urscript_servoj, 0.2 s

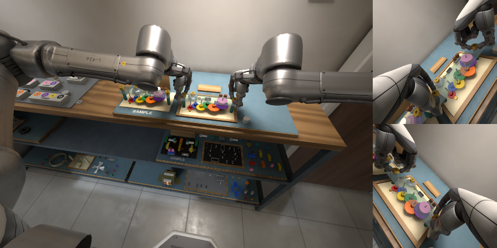R joints 82 59 -74 130 58 -73 76, 596 -88 943, -1 1 -100, 95 31 -1, 4, tips 17 37 122, 18 66 124, 7 48 69, -10 45 61. L joints 83 61 -75 130 59 -71 75, 598 102 946, -2 -1 -100, -95 32 1, 6, tips 17 -36 122, 18 -69 124, 6 -47 80, -11 -43 71. Torso joints 599. Base. Camera 134 13 1297, 67 11 -74, 16 -99 0
servoj([1.4306, 1.0309, -1.2922, 2.2611, 1.0038, -1.2735, 1.3331]) # right
rq_move(245) # right
set_thumb([0.017, 0.037, 0.122]) # right
set_index([0.018, 0.066, 0.124]) # right
set_middle([0.007, 0.048, 0.069]) # right
set_ring([-0.010, 0.045, 0.061]) # right
servoj([1.4415, 1.0695, -1.3052, 2.2647, 1.0243, -1.2407, 1.3047]) # left
rq_move(240) # left
set_thumb([0.017, -0.036, 0.122]) # left
set_index([0.018, -0.069, 0.124]) # left
set_middle([0.006, -0.047, 0.080]) # left
set_ring([-0.011, -0.043, 0.071]) # left
set_torso([0.599])
set_base([0.000, 0.000, 0.0000])

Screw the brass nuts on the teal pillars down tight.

servoj([1.4549, 0.9673, -1.3066, 2.2704, 0.9633, -1.4759, 1.6033]) # right
rq_move(244) # right
set_thumb([0.018, 0.036, 0.122]) # right
set_index([0.019, 0.066, 0.123]) # right
set_middle([0.007, 0.048, 0.071]) # right
servoj([1.4646, 1.0060, -1.3200, 2.2793, 0.9736, -1.4460, 1.5868]) # left
rq_move(244) # left
set_thumb([0.018, -0.038, 0.122]) # left
set_index([0.019, -0.067, 0.123]) # left
set_middle([0.006, -0.048, 0.080]) # left
set_base([0.000, 0.000, -0.0001])
